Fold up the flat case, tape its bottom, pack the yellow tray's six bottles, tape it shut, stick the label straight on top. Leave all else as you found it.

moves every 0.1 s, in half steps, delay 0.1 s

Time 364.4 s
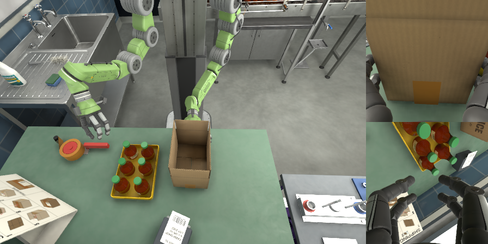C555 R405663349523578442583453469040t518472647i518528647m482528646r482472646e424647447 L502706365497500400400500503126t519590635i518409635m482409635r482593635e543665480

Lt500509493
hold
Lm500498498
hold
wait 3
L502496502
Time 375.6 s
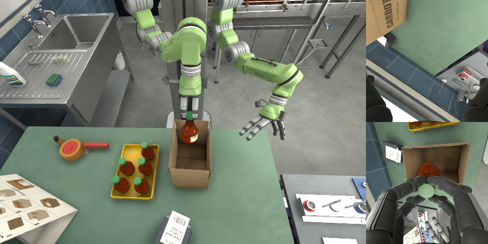C555 R504630349497595469507532595001t519492645i518508644m482509645r482489645e474612426 L572668344474579444585546525126t519600627i518398629m482400630r482602629e556639447

R526496503t499506497m500488495r500513494
R504496504
hold
hold
hold
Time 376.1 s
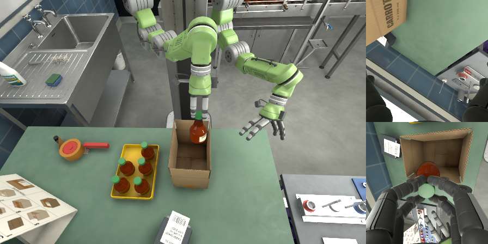C555 R508630349498595468507532595001t519492645i518508644m482510645r482489645e476611426 L572668344474579444585546525126t519600627i518398629m482400630r482602629e556639447

hold
R500520504504500500500
R502544504512500500500
R504574504522500497500
R504592504528500497500
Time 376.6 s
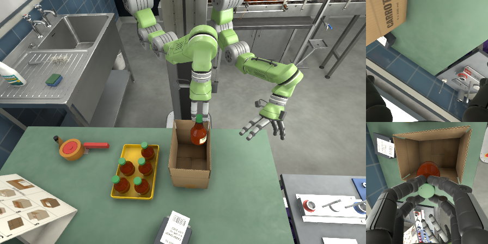C555 R509640350498597477507523597001t519492645i518508644m482510645r482489645e475613424 L572668345474578444585546525126t519600627i518398629m482400630r482602629e556639447

R504604508528500497500
R502602510526500497500
R500600512520498497500
R498594510514500498500
R496592508
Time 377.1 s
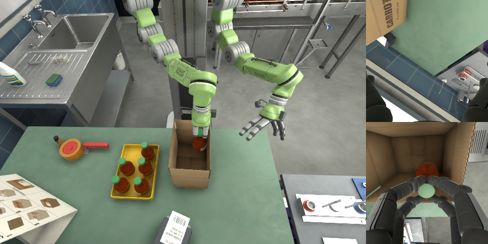C555 R510669352500600499507501600001t519492645i518508644m482510645r482489645e475619420 L572668344474579444585546525126t519600627i518398629m482400630r482602629e556639447

R496586506502500500500
R498578504
R498566502
R498550504
R498534504
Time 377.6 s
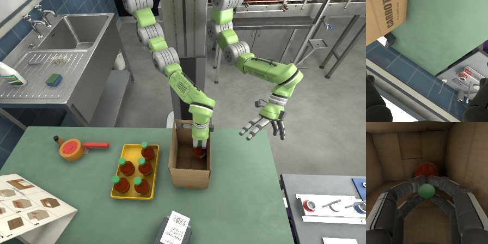C555 R510689352499600501507499600001t519492644i518508644m482510645r482489645e474628421 L572668344474579444585546525126t519600627i518398629m482400630r482602629e556639447

R498520502
R498514504i500490495
Rt499501499i500495498m500494497r500508497
R498504504t499493501i500506501m500504500r500497500
Rt499487502i500513502m500511501r500490501
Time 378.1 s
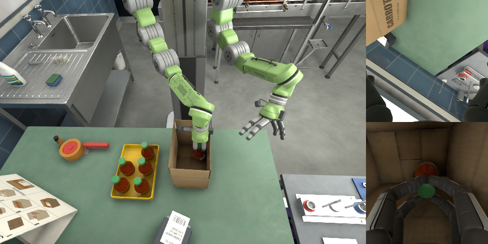C555 R510692352500600500507500600003t519490644i518509645m482511645r482488645e474629421 L572668345474578444585546525126t519600627i518398629m482400630r482602629e556639447

Rt499487502i500514502m500512501r500489501
Rt499490502i500513502m500512502r500489502
Rt500497501i500506501m500505501r500496501
R496496504i500501500
Rm500499500
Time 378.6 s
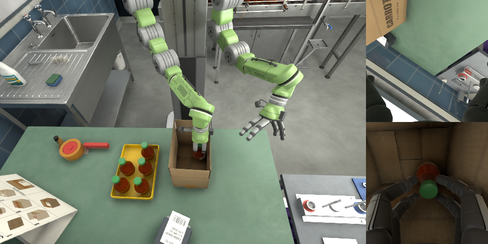C555 R510693352500600500507500600030t518478647i518523647m482523647r482477647e474629421 L572668344474579444585546525126t519600627i518398629m482400630r482602629e556639447

hold
hold
hold
R498484502
R498466502
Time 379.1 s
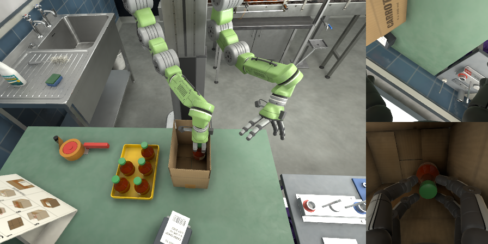C555 R510692352500600500507500600029t519478647i518523646m482522647r482478647e474629421 L572668344474579444585546525126t519600627i518398629m482400630r482602629e556639447

R498444502498500500500
R498426500496500500500
R496408496494500500500
R496400492492500500500e504466496
R494400490490500500500e506470494
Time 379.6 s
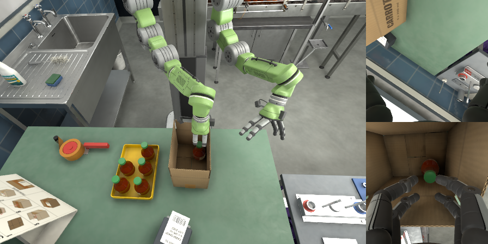C555 R510671350500600495507505600029t519478647i518523646m482522647r482478647e475622421 L572668345474578444585546525126t519600627i518398629m482400630r482602629e556639447

R488406490490500500500e502464494 Le502502496
R468426489492500500500
R444452488494502502500
R418478489494502502500
R400492487494502500500
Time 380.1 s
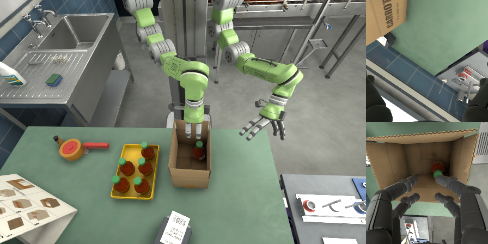C555 R499654346499599487508513599029t519478647i518523646m482522647r482478647e470618421 L572668344474579444585546525126t519600627i518398629m482400630r482602629e556639447

R394500485496502500500
R393500485496504502500
R395502485496504502500
R397502485494504500500
R395502485494502500500
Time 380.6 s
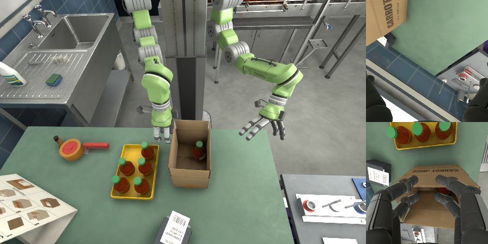C555 R471655341499599483511517598029t519478647i518523646m482522647r482478647e456623422 L572668344474579444585546525126t519600627i518398629m482400630r482602629e556639447

R394500487496502502500
R396500487496504502500
R398506487496504502500
R406516489496502500500e460522491 Le500498498
R416528491498502500500
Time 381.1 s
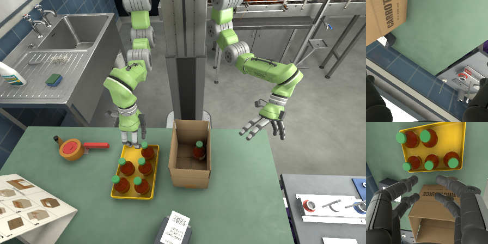C555 R443657337498598480513521597029t519478647i518523646m482522647r482478647e444627421 L572668344474578444585546525126t519600627i518398629m482400630r482602629e556639447

R428544492
R436556494
R442570498502500500500
R448572500504500500500
R460560501504500500500
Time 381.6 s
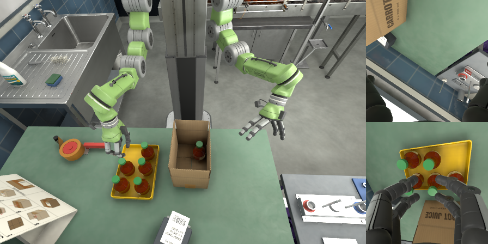C555 R426673335498598482514518597029t519478647i518523646m482522647r482478647e436634420 L572668344474579444585546525126t519600627i518398629m482400630r482602629e556639447

R472544501
R486522500
hold
hold
hold
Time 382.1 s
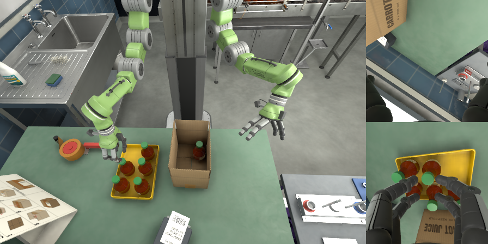C555 R422680335498598483514518597029t519478647i518523646m482522647r482478647e434636421 L572668344474579444585546525126t519600627i518398629m482400630r482602629e556639447

R500498504
hold
R498516500
R498550496
R500564494
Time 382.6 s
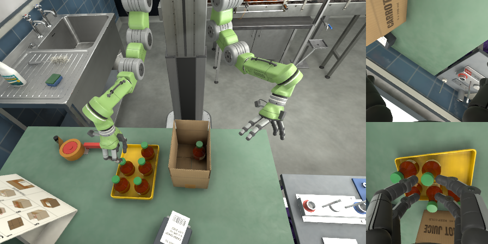C555 R422685334498598483514517598029t519478647i518523646m482522647r482478647e434637421 L572668345474579444585546525126t519600627i518398629m482400630r482602629e556639447

R500554494
R500532496
hold
R500502504
hold
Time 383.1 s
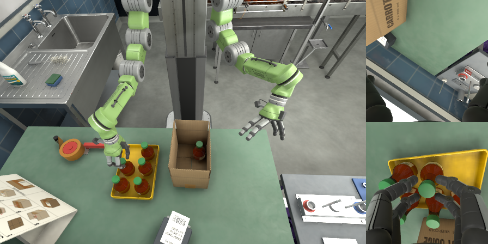C555 R422693333498598483514518597029t519478647i518523646m482522647r482478647e434639420 L572668344474579444585546525126t519600627i518398629m482400630r482602629e556639447

Rt500506500i500495500m500494500r500506500
Ri500489500m500489500r500511500
Rt500506500m500495500r500506500
Rt500506500i500495500m500494500r500506500
Rt500502499i500499499m500497499r500503499
